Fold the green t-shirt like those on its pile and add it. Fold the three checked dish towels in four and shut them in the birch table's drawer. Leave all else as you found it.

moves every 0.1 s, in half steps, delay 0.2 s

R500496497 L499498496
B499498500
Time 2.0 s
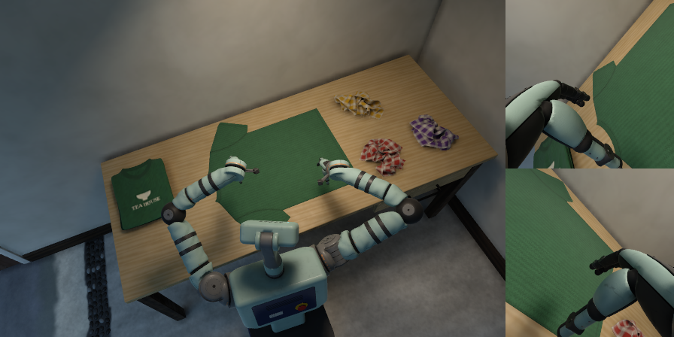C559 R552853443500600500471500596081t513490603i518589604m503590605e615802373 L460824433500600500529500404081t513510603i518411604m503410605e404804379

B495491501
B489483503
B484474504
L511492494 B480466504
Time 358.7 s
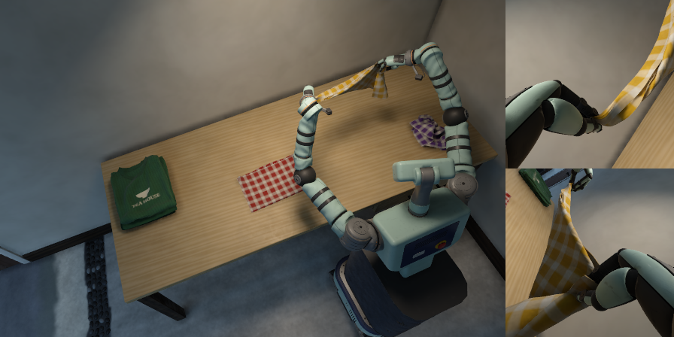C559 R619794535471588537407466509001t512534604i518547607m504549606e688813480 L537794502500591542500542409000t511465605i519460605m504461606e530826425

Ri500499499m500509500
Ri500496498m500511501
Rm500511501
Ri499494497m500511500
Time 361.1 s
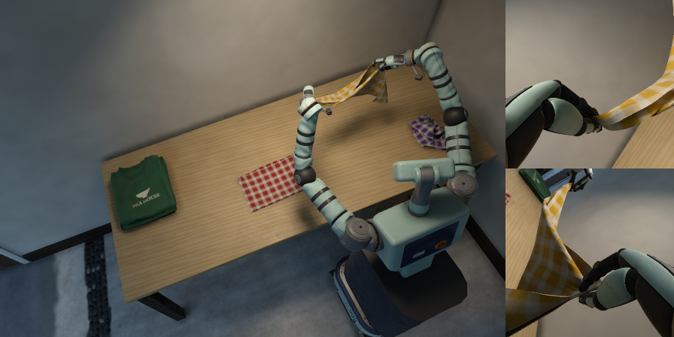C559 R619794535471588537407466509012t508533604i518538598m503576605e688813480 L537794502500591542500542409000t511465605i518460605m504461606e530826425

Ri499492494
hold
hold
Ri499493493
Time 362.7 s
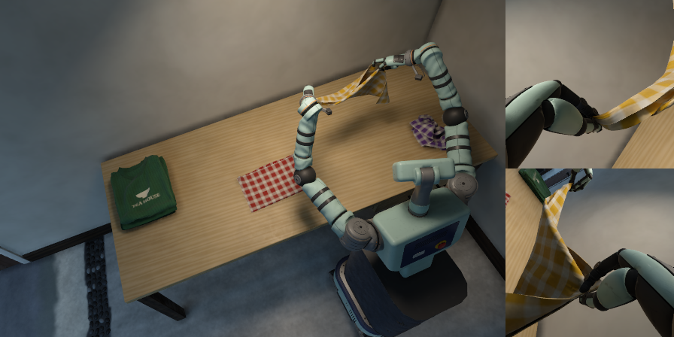C559 R619794535471588537407466509011t507533604i517537595m503576605e688813480 L537794502500591542500542409000t511465605i518460605m504461606e530826425

R515530487501502496500 L545452503503472491500
R515530487501502496500 L545452503503472491500
R514530486501502496500 L542452503504470490500
R511530486500502494500 L540454503504470490500
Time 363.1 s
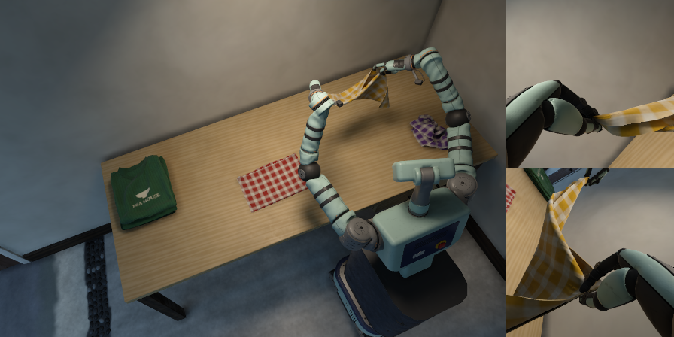C559 R621801533475589539406469511011t507533604i517537595m503576605e694818481 L546785503497590543521543412000t511465605i519460605m504461606e536818428

R510530487500502494500 L540454503501470490500
R510530487501502496500 L541452501501472490500
R513530487501502496500 L541452501504472490500
R513528487500502494500 L538456501506472491500
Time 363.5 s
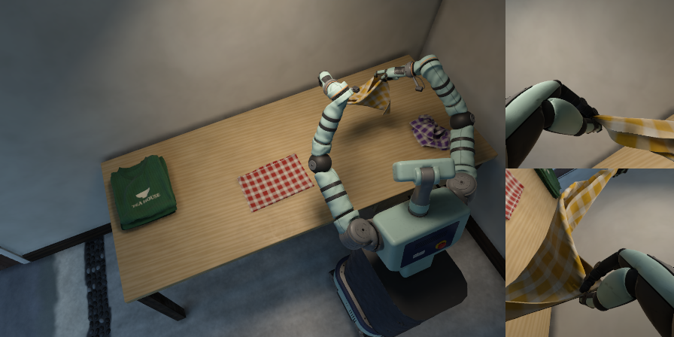C559 R624808531479589540405472512011t507532604i517537595m503576605e699823480 L554775505495590543543541420000t511465605i519460605m504461606e548806430

R506516491 L524474498
L507490496501494499500
R496498496
hold
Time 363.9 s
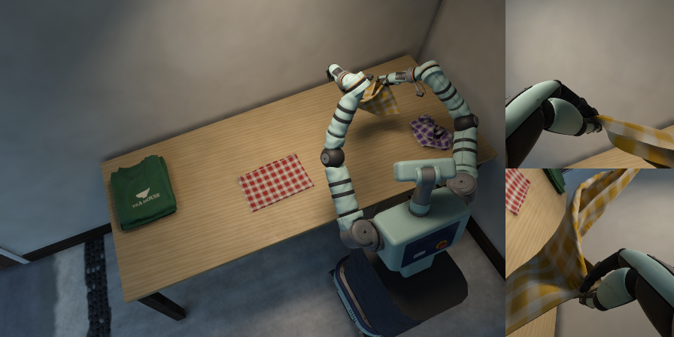C559 R626812530481590540404474513011t507532604i517537595m503576605e702825480 L560769505492589544555541427000t511465605i519460605m504461606e555800430

hold
hold
hold
L501496496
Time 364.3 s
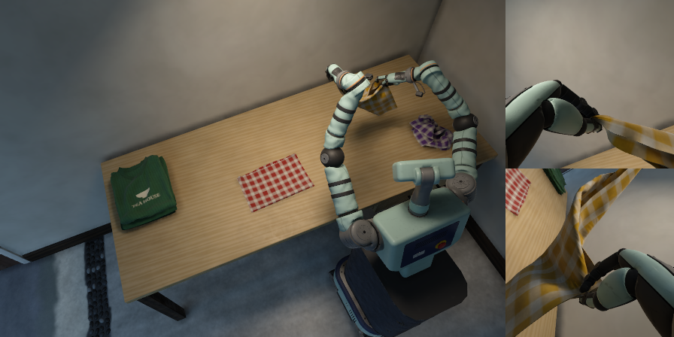C559 R626813530481590540404474513011t507532604i517537595m503576605e702825480 L560770506492589544555541427000t511465605i519460605m504461606e555800430

hold
hold
hold
hold
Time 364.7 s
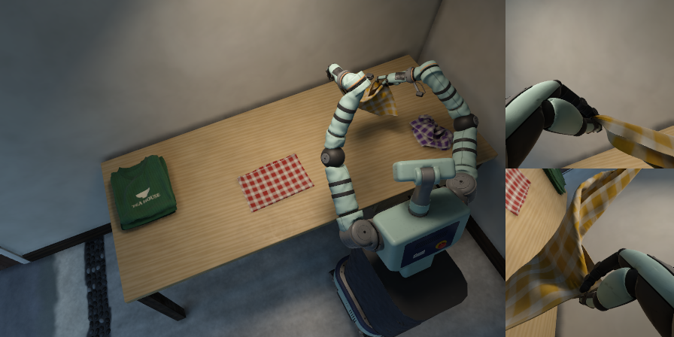C559 R626813530481590540404474513011t507532604i517537595m503576605e702825480 L560769506492589544555541427000t511465605i519460605m504461606e556799430

hold
hold
hold
hold
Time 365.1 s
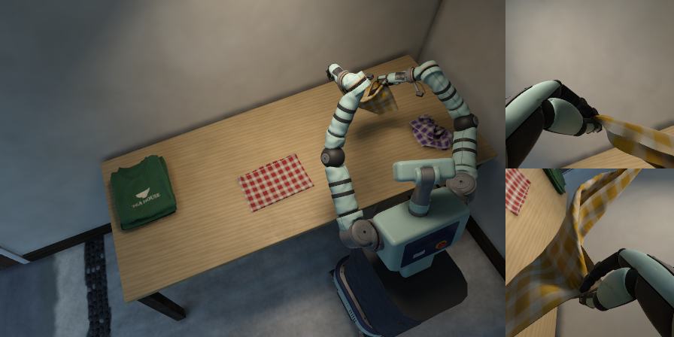C559 R626813530481590540404474513011t507532604i517537595m503576605e702825480 L560769506492589544555541427000t511465605i519460605m504461606e556799429

hold
R499498496t507484500i500527510m500484500 L497496494501498499500
R500500494t508475499i500539510m500490500 L497496494503496497500
R501502493t509467498i499543507m500499500 L500496494503496497500
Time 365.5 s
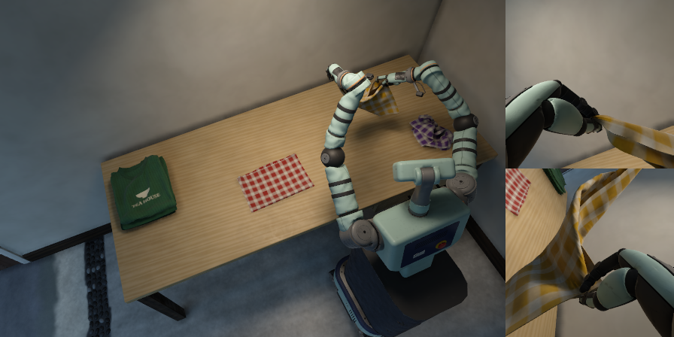C559 R626813529481590540404474513020t511526605i517548602m503569606e702825480 L560769506492589545556541428000t511465605i519460605m504461606e556799429

R501504493t501482499i500520500m500507499 L500496494503496497500
R501506490503502500500t498494500i501503499m500506500 L499496496503496497500
R503508486i501495500 L499496496503494497500
R504510482503504500500 L500496494503494497500
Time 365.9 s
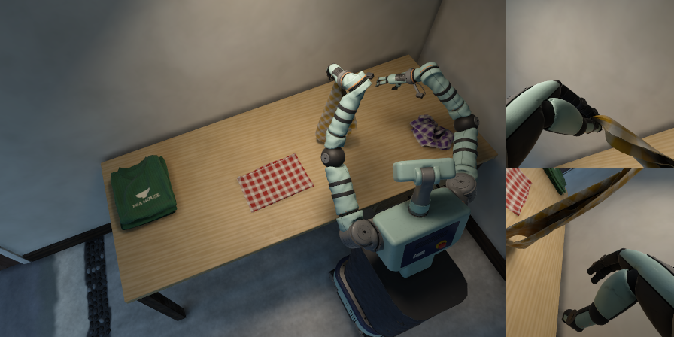C559 R626814529482589541404474514059t514503604i517577605m503572605e704826479 L560769506493588546559541430000t511465605i519460605m504461606e556799430

R507512479503506500500t500501500 L500498494503494497500
R507516476503506500500 L497498494501494496500
R505518472501506501500 L499498496501492496500
R504524462501510504500 L500498494503490497500
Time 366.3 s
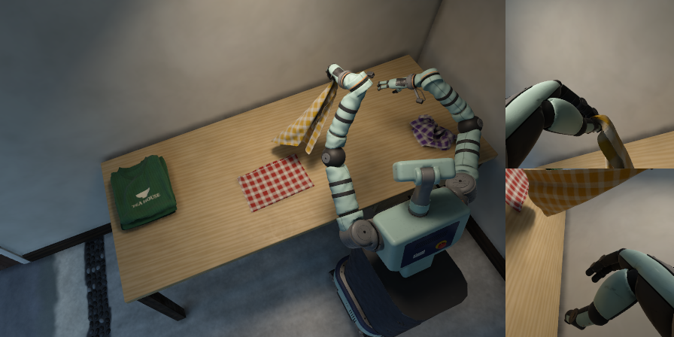C559 R628818525483588544405474517055t513505604i518573605m503573605e709828478 L560769506493588547563541434000t511465605i519460605m504461606e557799430

R501530450499514507500 L500498494504490496500
R497534443497516509500 L500498494504490496500
R490536439499514507500 L497498494503490494500
R484536445499512507500 L497498494504488493500
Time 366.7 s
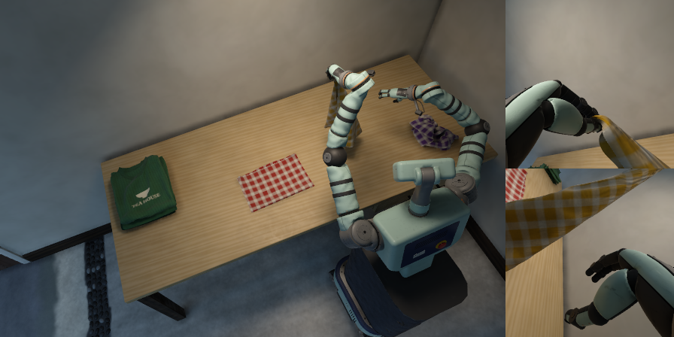C559 R628825515483587545409469526055t513505604i518573605m503573605e717831474 L560769506492587549569540439000t511465605i519460605m504461606e558800430

R481534451499512507500 L497498494507484493500
R476530454499512504500 L500498494510482493500
R471528455497510503500 L500498494511482491500
R469528455499508501500 L499498493513480490500
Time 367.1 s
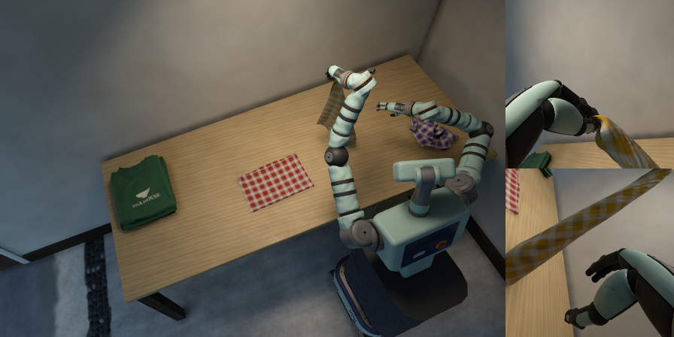C559 R624833504484587547413465535055t513505604i518573605m503573605e718833473 L560769505491585552577539449000t511465605i519460605m504461606e560800431

R463528455499508501500 L499498493513480490500
R459526456500508503500 L499498493511480491500
R456524456500510503500 L499498493511480491500
R450524459499510501500 L500498492511480491500
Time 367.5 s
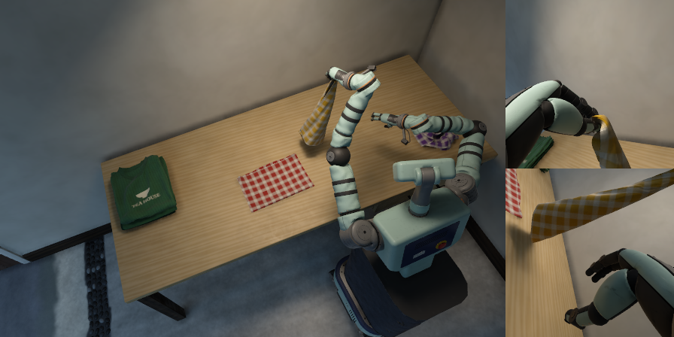C559 R616840495485587547416463541055t513505604i518573605m503573605e711835477 L560769505489581558586537465000t511465605i518460605m504461606e562801432

R450522462499508501500 L499498493511482491500
R469512475 L500498494507488496500
R490502490 L500498494
hold
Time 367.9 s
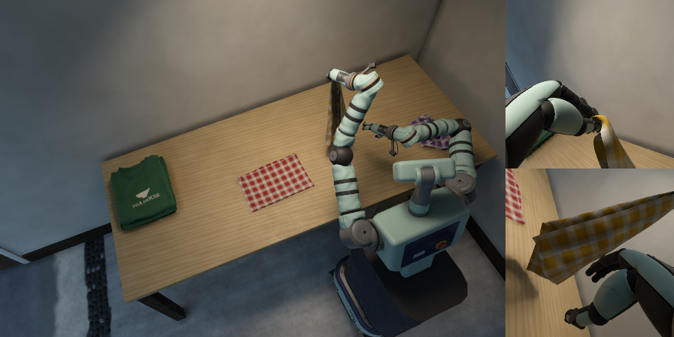C559 R607845488487587547419463546055t513505604i518573605m503573605e699836481 L560769505486577562592534479000t511465605i518460605m504461606e565802432

R500496497
hold
hold
L496498496
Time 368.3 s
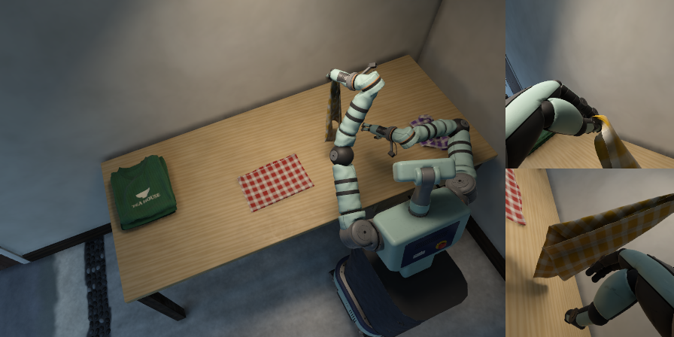C559 R607845488487587547419463546055t513505604i518573605m503573605e699836481 L560769505485577562591535479000t511465605i518460605m504461606e565802432

R499496499 L496498496
hold
hold
hold
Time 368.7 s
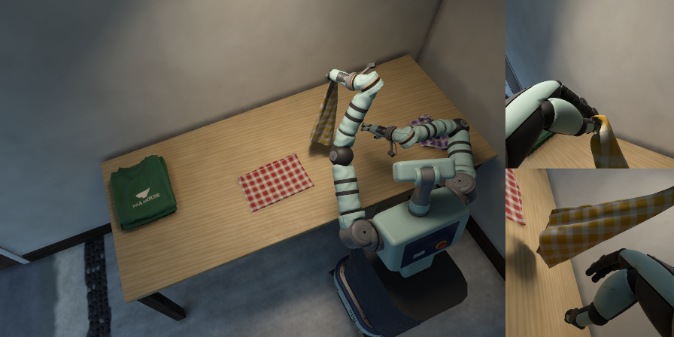C559 R607845489487587547419463546055t513505604i518573605m503573605e699836481 L559769505485577562591535479000t511465605i518460605m504461606e564802432

hold
hold
hold
hold
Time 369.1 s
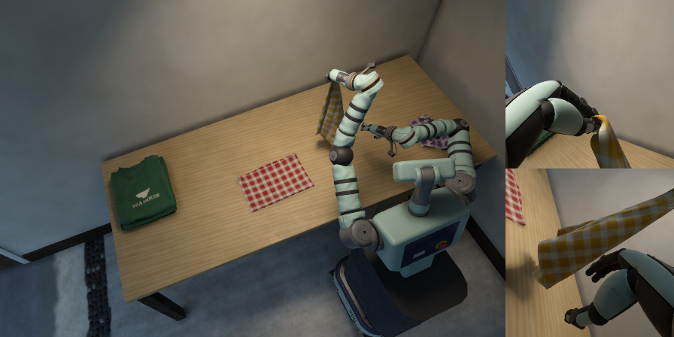C559 R607845489487587547419463546055t513505604i518573605m503573605e699836481 L559769505485577562591535479000t511465605i518460605m504461606e564802432

hold
hold
hold
hold
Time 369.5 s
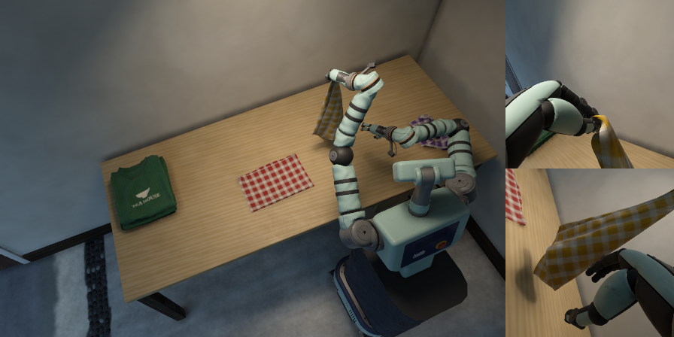C559 R607845489487587547419463546055t513505604i518573605m503573605e699836481 L559769505485577562591535479000t511465605i518460605m504461606e564802432

hold
hold
hold
hold
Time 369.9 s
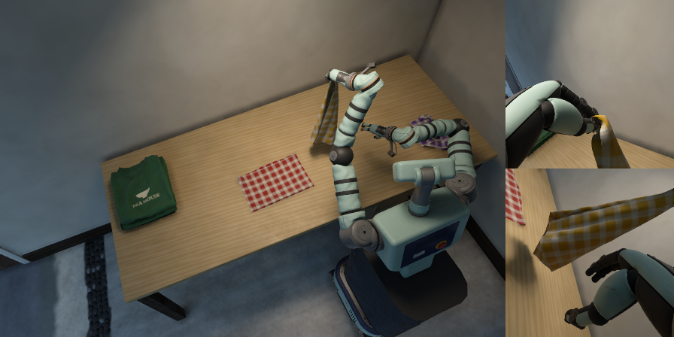C559 R607845489487587547419463546055t513505604i518573605m503573605e699836481 L559769505485577562591535479000t511465605i518460605m504461606e564802432

hold
hold
hold
hold
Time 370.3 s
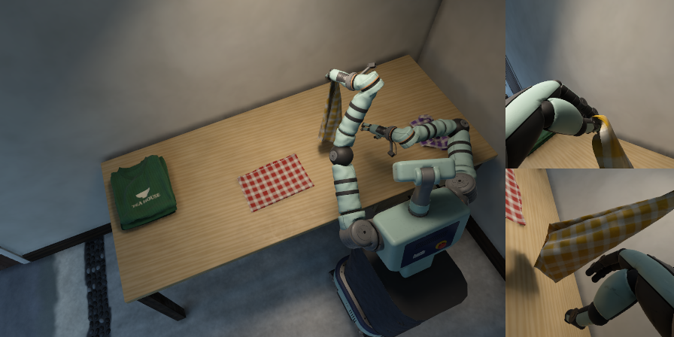C559 R607845489487587547419463546055t513505604i518573605m503573605e699836481 L559769505485577562591535479000t511465605i518460605m504461606e564802432

hold
hold
hold
hold
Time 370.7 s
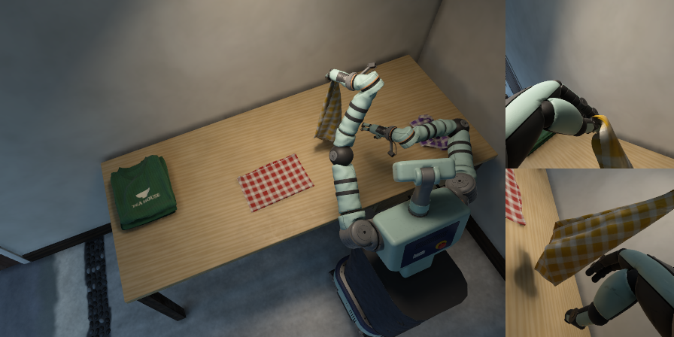C559 R607845489487587547419463546055t513505604i518573605m503573605e699836481 L559769505485577562591535479000t511465605i518460605m504461606e564802432

hold
hold
hold
hold
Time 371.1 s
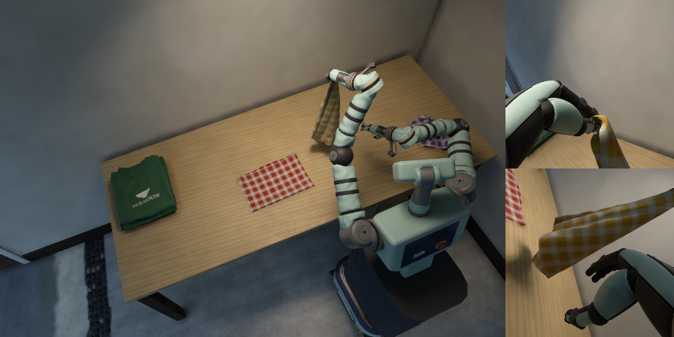C559 R607845489487587547419463546055t513505604i518573605m503573605e699836481 L559769505485577562591535479000t511465605i518460605m504461606e564802432

hold
hold
hold
hold
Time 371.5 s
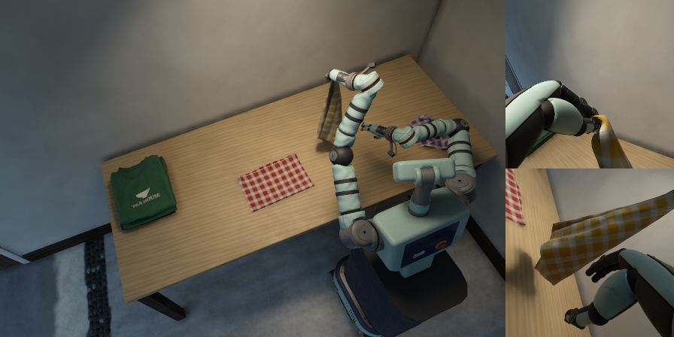C559 R607845489487587547419463546055t513505604i518573605m503573605e699836481 L559769505485577562591535479000t511465605i518460605m504461606e564802432

hold
hold
hold
hold
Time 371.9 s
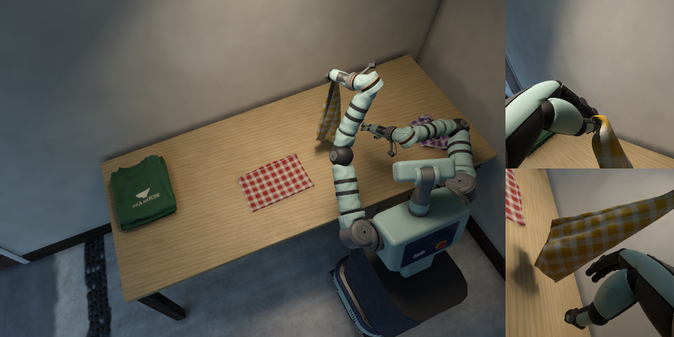C559 R607845489487587547419463546055t513505604i518573605m503573605e699836481 L559769505485577562591535479000t511465605i518460605m504461606e564802432

hold
hold
hold
Le484494496
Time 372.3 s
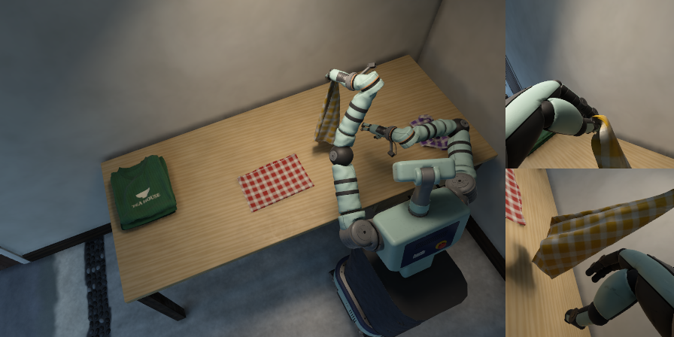C559 R607845489487587547419463546055t513505604i518573605m503573605e699836481 L559769505485577562591535479000t511465605i518460605m504461606e564802432

Le477486489
Le469476483
Le470476482
R496496496e496510499 Le473476482
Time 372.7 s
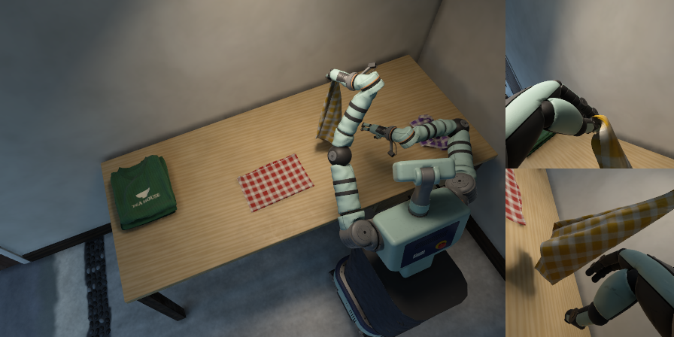C559 R607845489487587547419463546055t513505604i518573605m503573605e699837481 L560769505485577562591535479000t511465605i518460605m504461606e561799431

R484500487504502496500 L500498492504496499500e484484490
R470506476507502487500 L500500494510488499500
R457504472510502482500 L497498494513484498500
R455504472511502480500 L499498493510484499500
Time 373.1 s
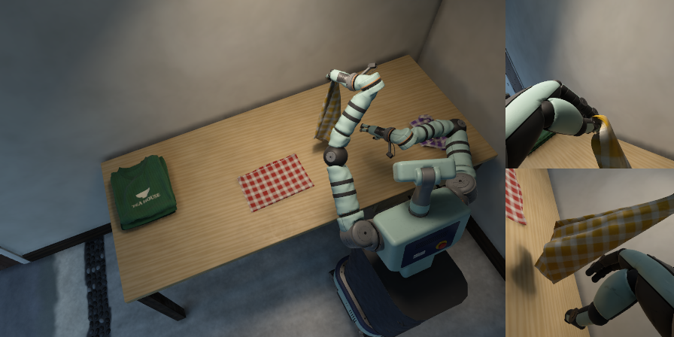C559 R604846486491586550418465546055t513505604i518573605m503573605e692836482 L560769505482575564592535485000t511465605i518460605m504461606e558796428

R456506471511500483500 L501500493510484499500
R457506472511500483500 L503498491511482500500
R457506475511502483500 L501498493513482501500
R457508475510502482500 L503498494511482500500
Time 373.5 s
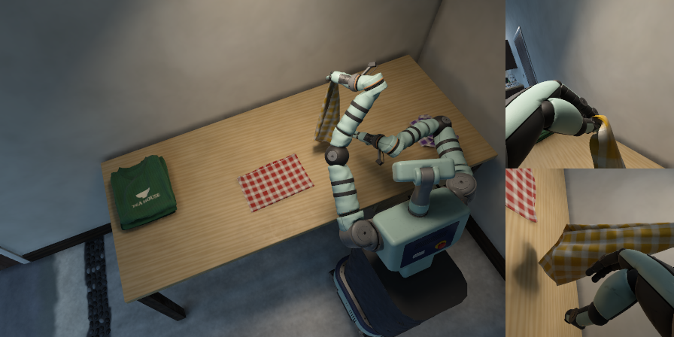C559 R595848481503582557414473544055t513505604i518573605m503573605e676831483 L559769504474570567594535499000t511465605i518460605m504461606e560797430

R457508478510500482500 L501500496511484500500
R457508478511500483500 L500498494511484500500
R456508479510500484500 L503500494513484501500
R457508481508498486500 L503498491511484503500
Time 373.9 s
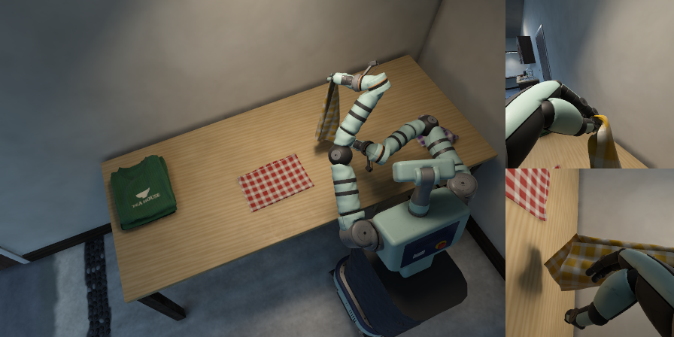C559 R585850477515576563412482543055t513505604i518573605m503573605e661827480 L559769504466564569593535514000t511465605i518460605m504461606e564798431

R459510482508498489500 L503500494510486504500
R457510483508498489500 L503498494510486504500
R456510488508496486500 L501498496510484504500
R456512488508496486500 L503498494510486504500
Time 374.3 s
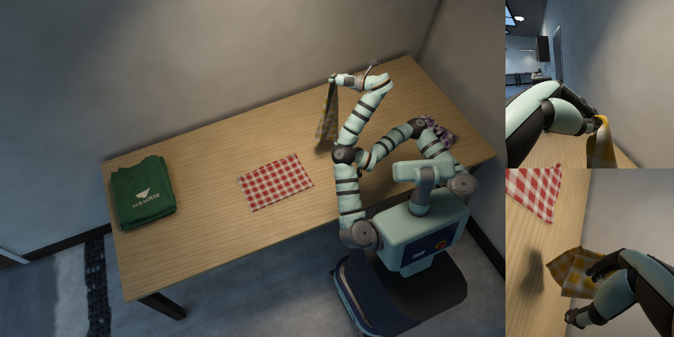C559 R576852474522570568410489541055t513505604i518573605m503573605e649826476 L559769504456557569589535527000t511465605i518460605m504461606e567800432

R457512489508496489500 L503500494510486504500
R456512490510496487500 L501500496510486501500
R456512493510496487500 L503500497510486501500
R456512493508498489500 L503500494510486504500
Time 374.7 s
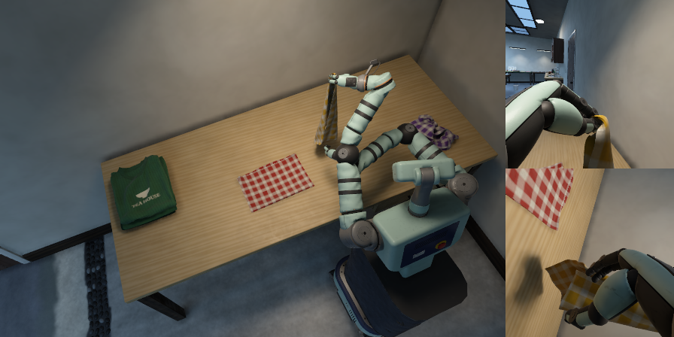C559 R566856473528562573408496539055t513505604i518573605m503573605e638827470 L559769504447551568585535540000t511465605i518460605m504461606e571800432

R472508495506498491500 L503498494506490503500
hold
hold
hold
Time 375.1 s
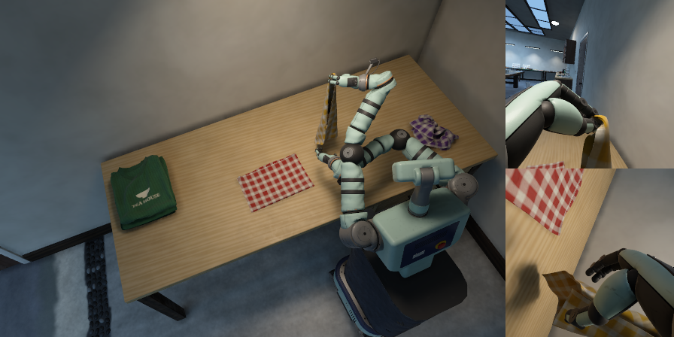C559 R559858472531557576407501538055t513505604i518573605m503573605e632828465 L559769504442547566581534547000t511465605i518460605m504461606e575799432

hold
hold
hold
R503498497 L504500496
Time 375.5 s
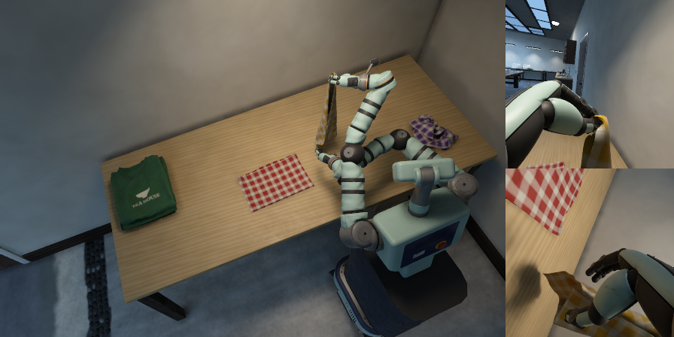C559 R560858472531557576407500537055t513505604i518573605m503573605e632828465 L559769504442547566581534547000t511465605i518460605m504461606e575799432

hold
L503498494
hold
hold
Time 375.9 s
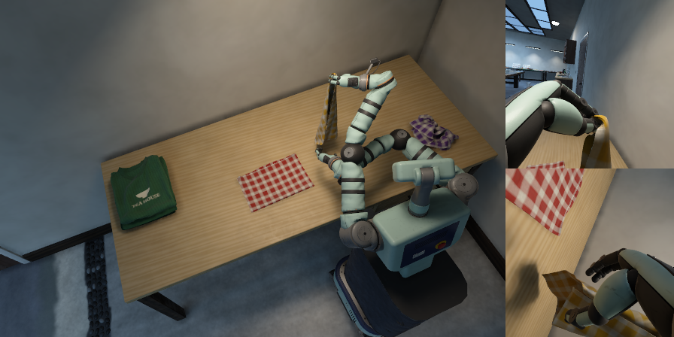C559 R560858472531557576407500537055t513505604i518573605m503573605e632828466 L559769504442547566581534547000t511465605i518460605m504461606e575799432

hold
hold
R497514503507498499500t500503500i500499500m500499500
R492532509511498497500t500506500i500495500m500495500
R489538509513498496500t500506500i500495500
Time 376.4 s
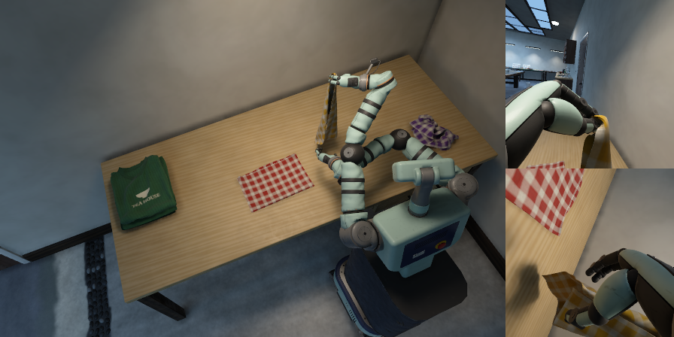C559 R560858472531557576407500537055t513505604i518573605m503573605e632829465 L559769504442547566581534547000t511465605i518460605m504461606e575799432

R487538510514498494500t500506500i500495500m500495500
R489538509514498494500i500495500m500495500
R490538510514498494500t500501500i500499500m500499500
R490538510514496494500t500508499i500495499m500497499
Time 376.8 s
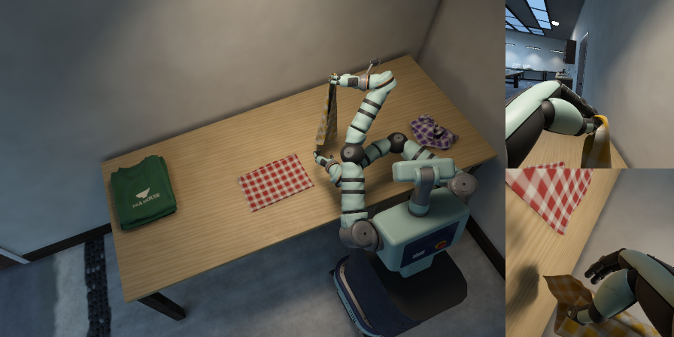C559 R557867475532547582407500536043t513512604i518568605m503568605e630834463 L559769504442547566581534547000t511465605i518460605m504461606e575799432

R490534510513496496500t500501500i500498500m500498500
R494520506507498499500t500506500i500495500m500497500
Rt501514498i500490499m500494499
Rt500499500i500501500m500499500
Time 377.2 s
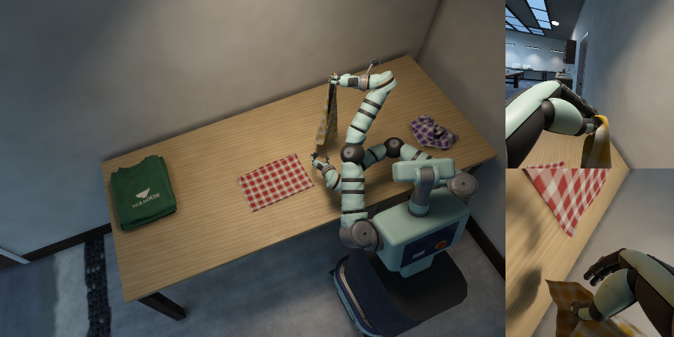C559 R554875478532538587406500534035t513516604i518564605m503564605e627838461 L559769504442547566581534547000t511465605i518460605m504461606e575799432

Ri500504500m500501500
R503494497501500499500i500505501
R510490499510496487500t499491501i500507501m500507501
R518484501517492477500m500506500
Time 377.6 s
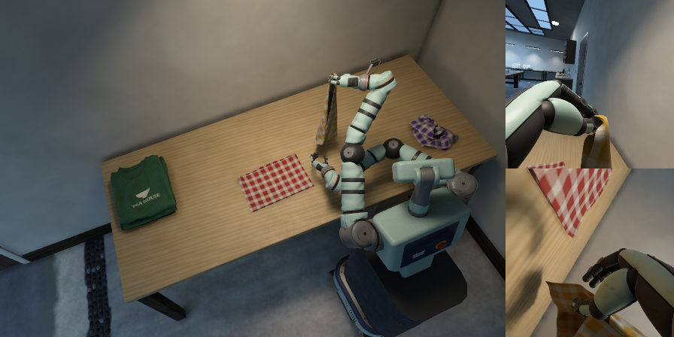C559 R554875478532538587406500534032t513518604i518563605m503563605e628838461 L559769504442547566581534547000t511465605i518460605m504461606e575799432

R523480503520492472500i500504500
R523482503520492472500t500498500e506480506
R520484503520490472500e504478504
R520484503521490470500e506482506
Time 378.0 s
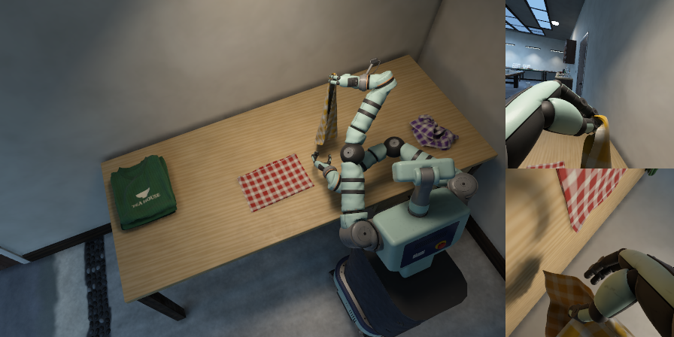C559 R558872479532521592405513530045t512511605i518568606m503569605e629835462 L559769504442547566581534547000t511465605i518460605m504461606e575799432

R520488503521492473500e504486504
R517488503521492473500
R516490501520492472500
R516490501520492472500
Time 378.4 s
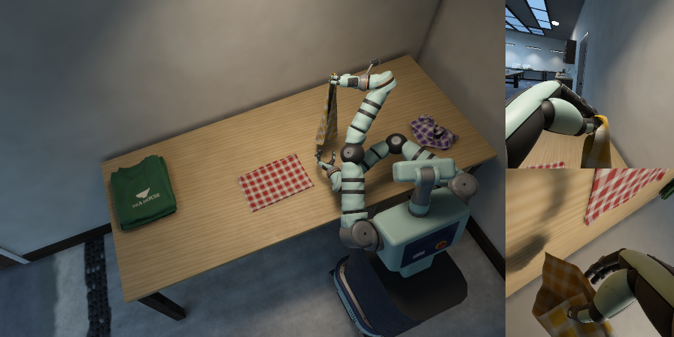C559 R562869480527499596408528526046t512511605i518569606m503569605e630831463 L559769504442547566581534547000t511465605i518460605m504461606e575799432

R516490501520492472500
R516492501520492472500
R514494503520492472500
R513492501521490473500e500480500
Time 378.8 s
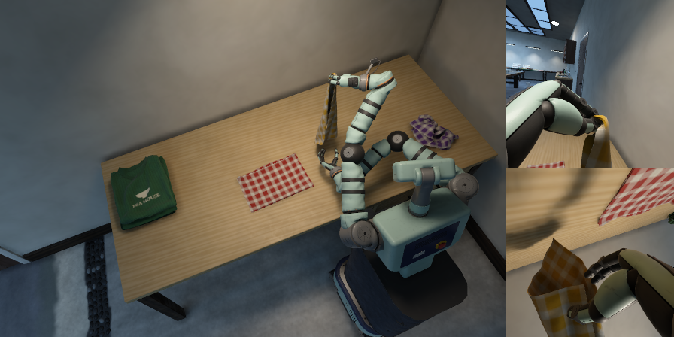C559 R565867481518480596414544525046t512511605i518569606m503569605e631828464 L559769504442547566581534547000t511465605i518460605m504461606e575799432

R513494501522490472500e497480497
R511494500521492470500
R510494501520492472500
R510496501518492473500
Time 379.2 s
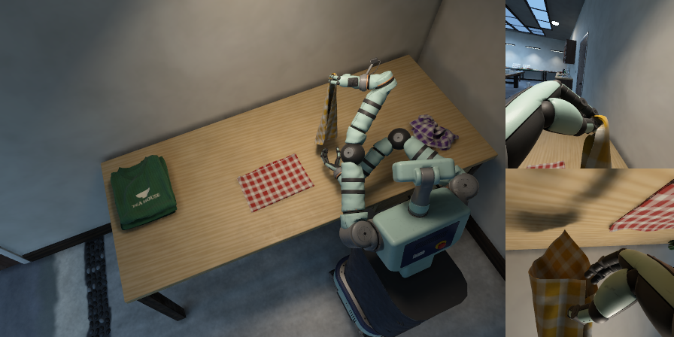C559 R567865482504462592423558528046t512511605i518569606m503569605e631824464 L559769504442547566581534547000t511465605i518460605m504461606e575799432

R510498501520492472500
R510496501520492472500
R507496501520492472500
R507498501520490472500e509498506
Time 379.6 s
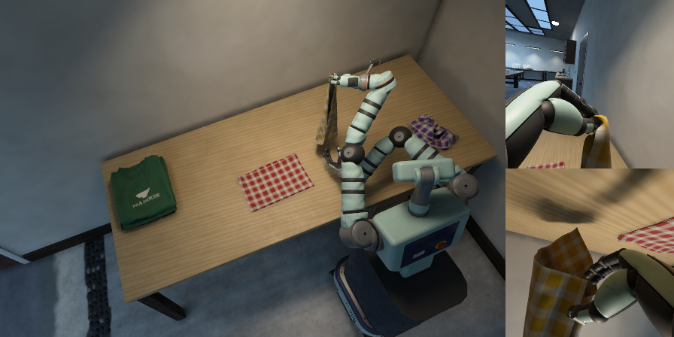C559 R568865482489449585436569533046t512511605i518569606m503569605e632820464 L559769504442547566581534547000t511465605i518460605m504461606e575800432

R508498500521490473500
R508498500521492473500
R506496500520492472500
R503496500520492472500
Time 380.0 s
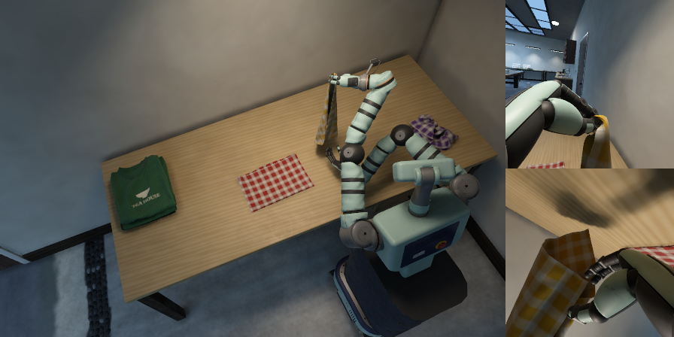C559 R569865482471441575449576540046t512511605i518569606m503569605e633818464 L559769504442547566581534547000t511465605i518460605m504461606e575799432

R503500503517492477500e504490501
R497504509513494482500e510504510
R487514527507498490500
R480522540e501526507
